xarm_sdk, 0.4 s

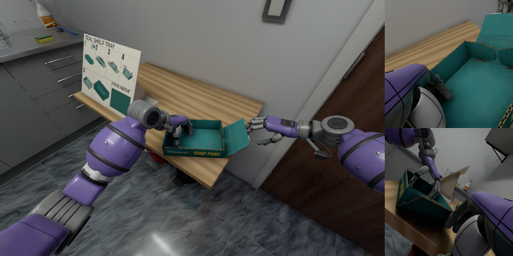R 545 -234 45, 24 44 -86, 41 76 50, 46, tips 15 18 124, 21 79 125, 4 80 125, -12 81 121. L 563 30 19, -8 -19 -98, -87 50 -3, 62, tips 16 -6 125, 21 -81 125, 5 -87 125, -12 -88 121. Base. Head 0 46. Camera 176 0 477, 70 0 -72, 0 -100 0
right.set_servo_cartesian([545.0, -233.7, 44.6, 149.7, 0.0, 151.8])
right.set_gripper_position(405)
right.move_thumb(15.5, 18.5, 124.0)
right.move_index(21.0, 78.6, 125.3)
right.move_middle(3.9, 79.8, 125.1)
right.move_ring(-12.5, 80.8, 121.5)
left.set_servo_cartesian([562.6, 30.4, 18.7, -178.2, -11.7, -120.2])
left.set_gripper_position(553)
left.move_thumb(15.6, -6.5, 124.7)
left.move_index(21.0, -80.7, 125.3)
left.move_middle(4.5, -87.2, 125.0)
left.move_ring(-12.2, -87.7, 121.5)
base.move(0.0, 0.0, 0.0)
head.move(0.0, 46.0)

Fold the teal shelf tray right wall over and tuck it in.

right.set_servo_cartesian([550.4, -193.0, 61.9, 135.4, 0.0, 154.6])
right.set_gripper_position(468)
right.move_thumb(15.3, 12.7, 124.3)
right.move_index(21.0, 80.6, 125.5)
right.move_middle(3.9, 80.9, 125.2)
right.move_ring(-12.5, 81.4, 121.4)
left.set_servo_cartesian([561.1, 30.6, 5.4, -178.1, -11.9, -120.3])
left.set_gripper_position(436)
left.move_thumb(14.7, -9.8, 124.5)
left.move_index(21.0, -85.4, 125.3)
left.move_middle(3.6, -86.3, 125.0)
left.move_ring(-12.2, -87.1, 121.5)
base.move(0.1, -0.1, 0.0)
